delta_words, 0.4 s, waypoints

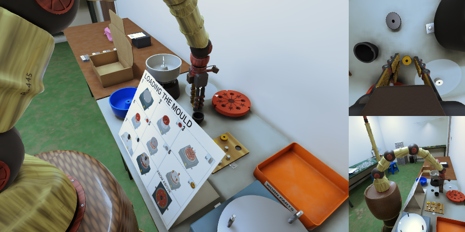R 105 588 716, 0 100 0, -36 0 93, 44. Base. Camera 613, 1 69 73, 100 -1 0

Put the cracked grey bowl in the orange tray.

R left 1 up 141 away 1 cw 22 open 10 B500500500
